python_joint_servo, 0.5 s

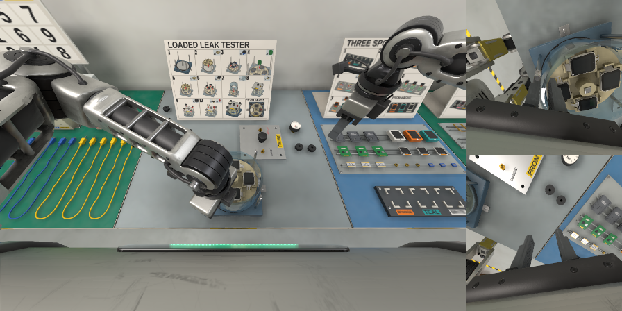R joints 85 66 -87 113 -92 90 2, 399 -290 198, 0 0 -100, 71 -71 0, 40. L joints 82 19 -109 132 -111 80 -4, 228 39 107, 2 0 -100, 86 -50 1, 15. Torso joints 468. Base. Head 0 58. Camera 109 0 526, 53 0 -85, 0 -100 0
right.servo_j([1.484, 1.155, -1.516, 1.971, -1.608, 1.563, 0.030])
right.gripper.move(0.040)
left.servo_j([1.430, 0.325, -1.901, 2.305, -1.941, 1.397, -0.062])
left.gripper.move(0.015)
torso.move(0.468)
base.move(0.000, 0.000, 0.000)
head.move(0.000, 1.012)

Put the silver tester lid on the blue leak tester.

right.servo_j([1.476, 0.946, -1.513, 1.856, -1.624, 1.570, -0.038])
right.gripper.move(0.057)
left.servo_j([1.525, 0.391, -1.766, 2.359, -1.767, 1.444, -0.057])
head.move(0.002, 1.012)
